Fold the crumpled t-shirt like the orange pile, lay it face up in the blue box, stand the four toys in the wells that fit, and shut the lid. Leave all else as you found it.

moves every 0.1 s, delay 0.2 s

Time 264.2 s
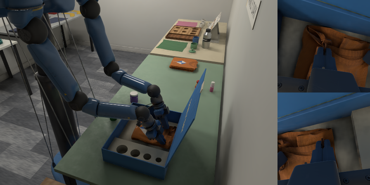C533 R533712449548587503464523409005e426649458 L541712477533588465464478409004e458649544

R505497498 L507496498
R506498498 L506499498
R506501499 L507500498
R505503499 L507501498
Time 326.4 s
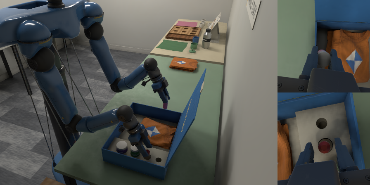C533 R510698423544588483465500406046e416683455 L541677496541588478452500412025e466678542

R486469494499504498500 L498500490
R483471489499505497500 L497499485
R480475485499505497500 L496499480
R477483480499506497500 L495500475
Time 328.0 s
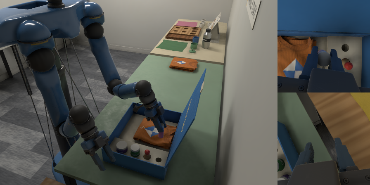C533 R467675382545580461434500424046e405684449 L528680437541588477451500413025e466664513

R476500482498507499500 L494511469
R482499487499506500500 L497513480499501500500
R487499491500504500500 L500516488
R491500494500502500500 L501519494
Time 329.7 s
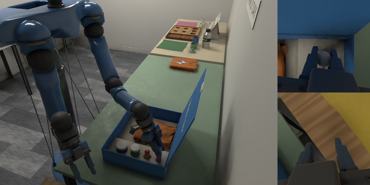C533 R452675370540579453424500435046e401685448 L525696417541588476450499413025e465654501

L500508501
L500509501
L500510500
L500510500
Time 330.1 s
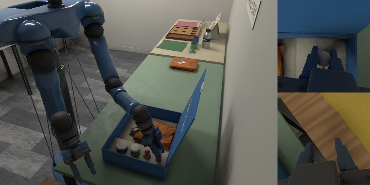C533 R452675370540579453424500435046e401685448 L525699417541588476450500413025e465655502

L500510500
L500509500
L500505500
hold
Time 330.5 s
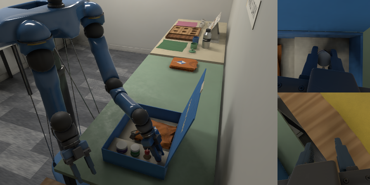C533 R452675370540579453424500435046e401685448 L525704417541588476450500413025e465655502

hold
L499500500500500500521
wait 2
L500500501
hold
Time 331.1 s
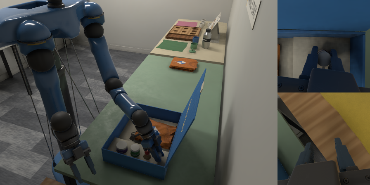C533 R452675370540579453424500435046e401685448 L525706417541588476450500413025e465655502

hold
hold
hold
hold
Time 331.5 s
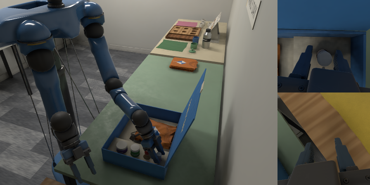C533 R452675370540579453424500435046e401685448 L525706417541588476450500413046e465655502

hold
L497487501
L494475503
L493471504
L495473504501501500500
L498475505503505499500
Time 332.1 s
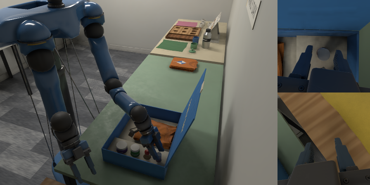C533 R452675370540579453424500435046e401685448 L523699418541588476450499413046e464656503

L500476507505510497500
L503477511506512496500
L504478515506512497500
L506478519506512497500
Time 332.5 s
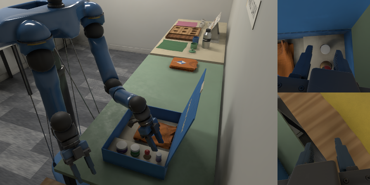C533 R452675370540579453424500435046e401685448 L523687421541588476441506419046e464657503

L508479521506512497500
L509481523505512497500
L509483524505511497500
L506490516504506498500
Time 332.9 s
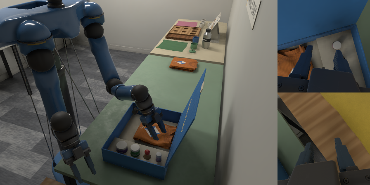C533 R452675370540579453424500435046e401685448 L525678429541588476428515433046e465658506

hold
hold
L500500499500500500500
hold
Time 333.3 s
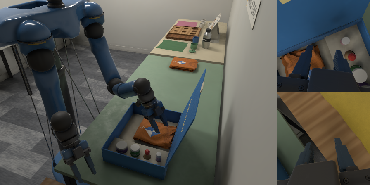C533 R452675370540579453424500435046e401685448 L528674435541588477423520439046e467660508

R500496500e500497500 L500496501e500497500
R500490500e500491500 L500490501e500491500
R499485500e500484500 L500485500e500485500
R499480501e501481499 L500480500e500481500
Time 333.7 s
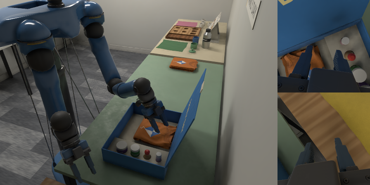C533 R452674370540579453424500435046e401684448 L528673435541588477423520439046e467659508

R500475501e502479496 L499475500e501479499
R500475500e502479496 L499475500e501479499
R500478500e501480499 L500479500e500480500
R500480500e500480500 L500481500e500480500
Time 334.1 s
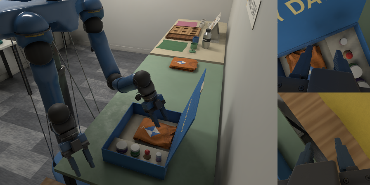C533 R452664370540579453424500435046e402676447 L527663434541588477423519439046e467651508

R500480500e500480500 L500480501e500480500
R500481500e500480501 L500481501e500481501
R500481500e500480501 L500481500e500481501
R500481500e500480501 L500481500e500480500
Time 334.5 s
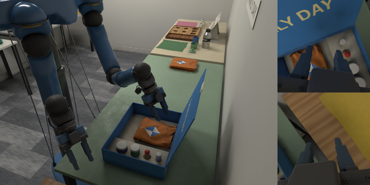C533 R452655370540579453424500435046e402667446 L528654435541588477423520439046e467642508

R500479500e500480500 L500479500e500480500
R500480500e500480500 L500480500e500480500
R500480500e500480501 L500480500e500480500
R499480501e500480500 L500479500e500480500
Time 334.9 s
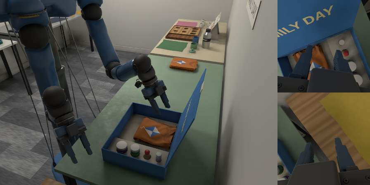C533 R452647370540579453424500435046e402658447 L528647435541588477423520439046e467633508

R499480501e500480500 L500480500e500481500
R500483500e499481502 L499483501e499482501
R500488500e498482505 L499488501e498484503
R500494500e498490504 L500494500e499491502
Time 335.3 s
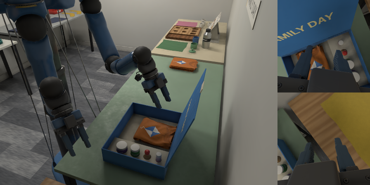C533 R451637370540579453424500435046e402649447 L528637434541588477423520439046e467624508

hold
hold
hold
hold
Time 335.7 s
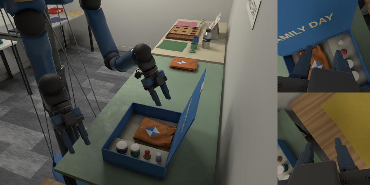C533 R451635370540579453424500435046e401645448 L527635435541588477423520439046e467620509

L503487503503507499500
L506475507506513498500
L508473507507515498500
L510475506507516499500
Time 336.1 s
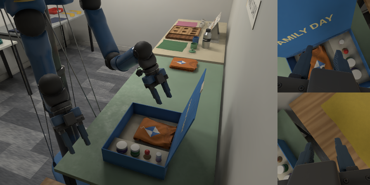C533 R452635370540579453424500435046e401645448 L529631435540589477419522446046e468619508

L512477505507516499500
L514479504507515498500
L515481504507515498500
L516483504507516499500
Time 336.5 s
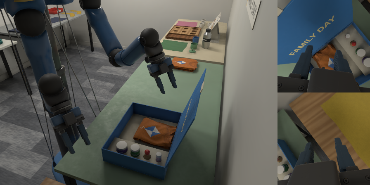C533 R452635370540579453424500435046e401645448 L533620438536590477409529470046e473613506

L517485503506516499500
L518487503506515498500
L518491503507515498500
L518494502507515498500
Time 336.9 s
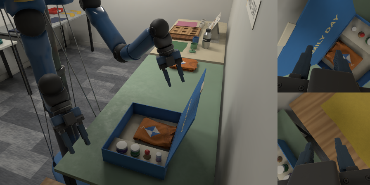C533 R452635370540579453424500435046e401645448 L541613439533592478406533495046e480606504

L520495501505512498500
L523496501504509499500
L526497500503508499500
L528498498503508499500
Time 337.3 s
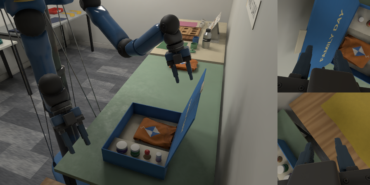C533 R452635370540579453424500435046e401645448 L548611440531593480408535516046e486599503

L530499497503507499500
L529499497503507499500
L518499498
hold
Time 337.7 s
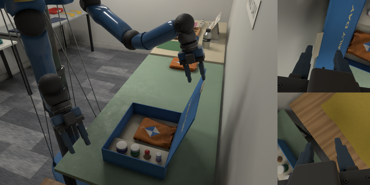C533 R452635370540579453424500435046e401645448 L563610439529594481411534531046e493588502

L500499500
hold
L500500500
L501506499
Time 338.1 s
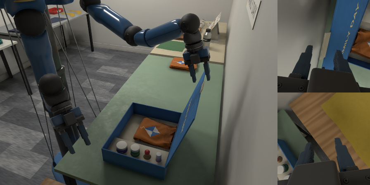C533 R452635370540579453424500435046e401645448 L566610439529594481412534533046e495583502

L502513498500501500497
L503516498
L503515498
L502514499
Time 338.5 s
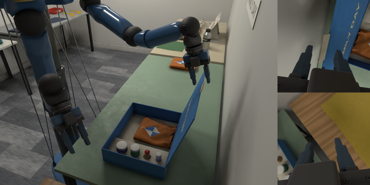C533 R452635370540579453424500435046e401645448 L566614438529594481412534533046e495584502

L502515499
L503515498
L502514498
L501508499
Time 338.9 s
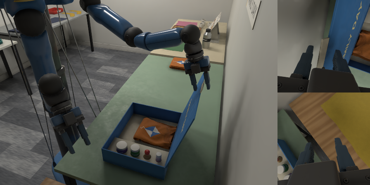C533 R452635370540579453424500435046e401645448 L568621437529594481412534533043e495585503

hold
hold
hold
L497499501500500500495
L495498502
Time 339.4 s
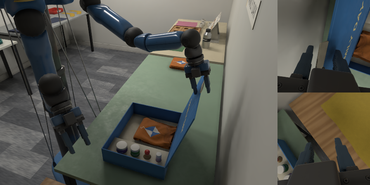C533 R452635370540579453424500435046e401645448 L568624437529594481412534533043e495585503

L494498503500500500495
L494498503
L493498502500500500495
L493498502
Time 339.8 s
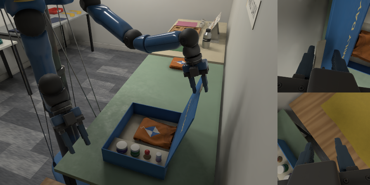C533 R452635370540579453424500435046e401645448 L566623438530594481412534533038e494588503

L493498502
L494499502
L496499502500500500495
L499500501500500500495
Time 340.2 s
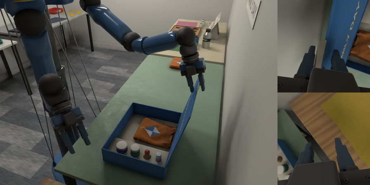C533 R452635370540579453424500435046e401645448 L563622439530594481412535533033e492591504

L500500500
hold
L500500500500500500497
hold
L500500500500500500496
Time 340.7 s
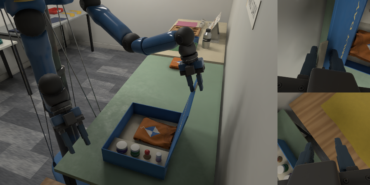C533 R452635370540579453424500435046e401645448 L563622439530594481412535533029e492593504

L500500500500500500490
hold
L501500500
L498499501
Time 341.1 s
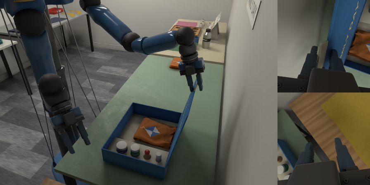C533 R451635370540579453424500435046e401645448 L562622439528594481412533533027e492592504

L494498502500500497508
L489497504
L485496506499500497506
L481495508
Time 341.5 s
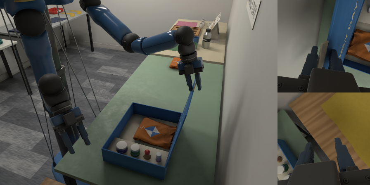C533 R452635370540579453424500435046e401645448 L561622440528594482411533533026e491593504

L476496509500500498505
L474497509500500498500
L474497509500500497506
L473498510499500496500
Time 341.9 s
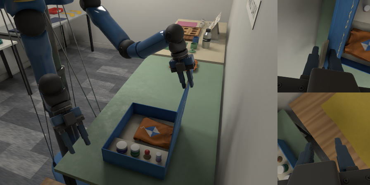C533 R452635370540579453424500435046e401645448 L552620443531593481412536532022e486603506

L473499510498500495506
L473500510499500495500
L473501510499500495506
L473503510498500495500
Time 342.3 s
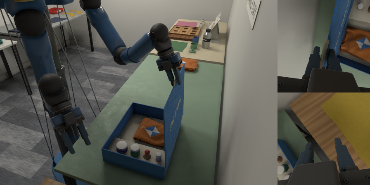C533 R452635370540579453424500435046e401645448 L542620447536591480414541532018e478614509

L474503510498500495500
L476504509499500496500
L478505508499500496490
L482505506499500497500
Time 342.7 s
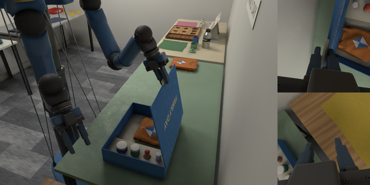C533 R452635370540579453424500435046e401645448 L529621452544587478418549531014e469623514

L490503503499500497500
L497500501500500498503
hold
hold
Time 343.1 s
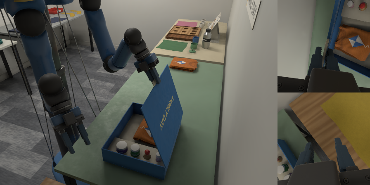C533 R452635370540579453424500435046e401645448 L521623455547585477420552530011e463628517

L499500500500500500500
hold
hold
hold
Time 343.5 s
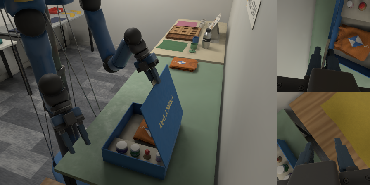C533 R452635370540579453424500435046e401645448 L521623455546586477419551530015e463628517

hold
L501500500
B499500500
L502500499 B497500500
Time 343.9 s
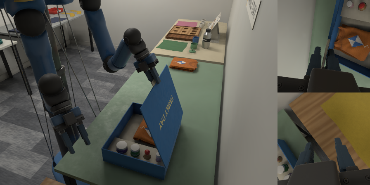C533 R452635370540579453424500435046e401645448 L521623455546586477420551530015e463628517

L504500499 B496500500
L504499498 B495500500
L505498498 B494500500
L507499497 B492500500
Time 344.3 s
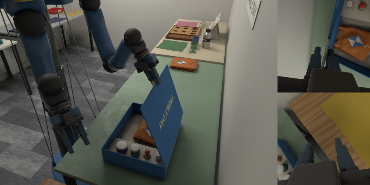C533 R450635370540579453424500435046e400645448 L521624455546586477420551530015e462628517

L508500497 B491500500
L509500497 B490500500
L510499496 B489500500
L511499496 B488500500
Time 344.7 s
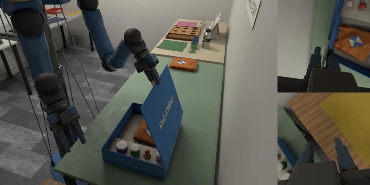C533 R448635372540579453424500435046e397645449 L521624455546586477420551530015e461627518

L511499496 B488500500
L512499495 B487500500
L513500495 B486500500
L514500495 B485500500
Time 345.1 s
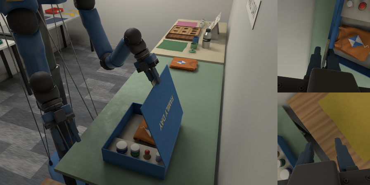C533 R442635374540579453424500435046e392645451 L521623455546586477420551530015e459624518

L514499494 B485500500
L514499494 B484500500
L514499494 B484500500
L515500494 B484500500
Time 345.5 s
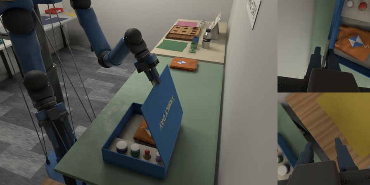C533 R437635376540579453424500435046e386645454 L521623455546586477420551530015e456621519

L515499494 B484500500
L516500494 B483500500
L515499494 B483500500
L514499495 B484500500
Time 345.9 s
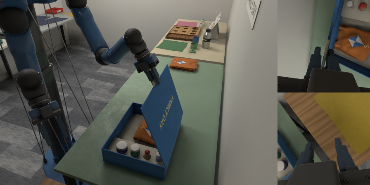C533 R429635379540579453424500435046e379645457 L521623455546586477420551530015e453618520

L514499495 B485500500
L515500494 B485500500
L515500494 B485500500
L513500495 B486500500
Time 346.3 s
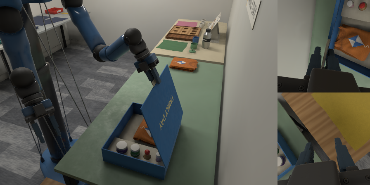C533 R422635382540579453424500435046e373645459 L521623455546586477420551530015e450614521

L512499495 B486500500
L512499495 B487500501
L511499496 B488500501
L510499496 B489500500
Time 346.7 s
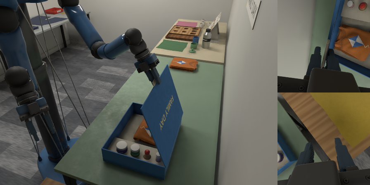C533 R417635384540579453424500435046e367645462 L522624455546586477420551530015e447609522

L509500497 B490500499
L508500497 B492500500
L507500497 B493500500
L507500497 B493500500
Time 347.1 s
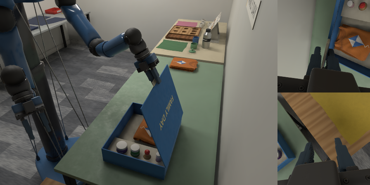C533 R412635386540579453424500435046e362645464 L521623455546586477420551530015e445605522

L505500498 B494500500
L503499499 B496500500
hold
L502500500 B499500500
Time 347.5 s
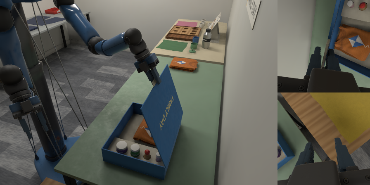C533 R410635387540579453424500435046e359645465 L521623455546586477420551530015e444603523

hold
hold
hold
L499499500
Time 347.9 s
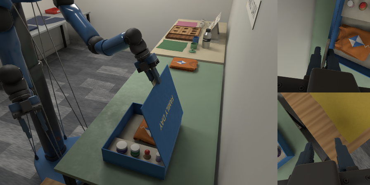C533 R409635387540579453424500435046e359645465 L522624455546586477420551530015e444602523

hold
hold
hold
L494502501500500498500
L488504503499500496500
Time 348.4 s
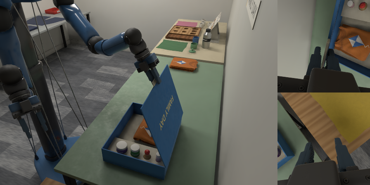C533 R409635387540579453424500435046e359645465 L522623455546586477420551530015e444602523

L483506506499500495500
L481507507499500495500
L478510508498500495500
L477513509498499494500
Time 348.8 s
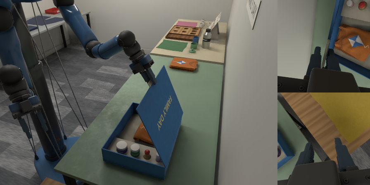C533 R409635387540579453424500435046e359645465 L517625456551583476422556529015e439609525

L476515509498499493500
L476516509498500493500
L476518510498500493500
L477519510498500493500
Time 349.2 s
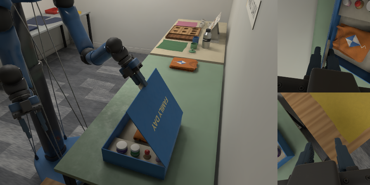C533 R409635387540579453424500435046e359645465 L505631460559576474429565527015e429622531

L477520509498500493500
L478521508497499493500
L479522507497499493500
L480523507498500493500
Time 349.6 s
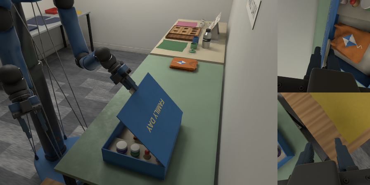C533 R409635387540579453424500435046e359645465 L495640465567568471436573524015e417633541

L481524507498500494500
L482525507498500494500
L483526507498500493500
L484527507498500493500
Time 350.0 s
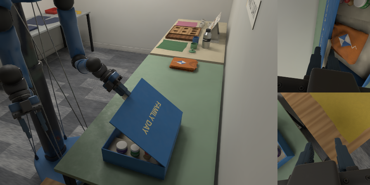C533 R409635387540579453424500435046e359645465 L486651468574560470444580521015e407640551

L485526506497499493500
L487525505497499494500
L488526504498500494500
L490526504498500494500
